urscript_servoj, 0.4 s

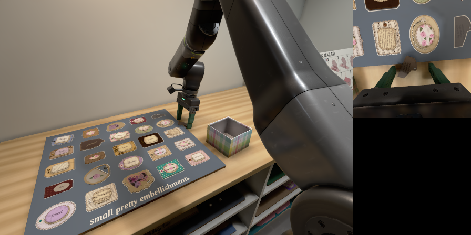R joints 10 58 66 13 58 -106, 644 -123 15, 0 19 -98, 100 -1 0, 80. Torso joints 461. Base. Camera 84 215 403, 77 -41 -49, -48 -88 -1
servoj([0.1710, 1.0165, 1.1482, 0.2232, 1.0177, -1.8577])
rq_move(69)
set_torso([0.461])
set_base([0.000, 0.000, 0.0000])

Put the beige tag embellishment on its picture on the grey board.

servoj([0.1708, 1.0170, 1.1468, 0.2236, 1.0202, -1.8572])
rq_move(76)
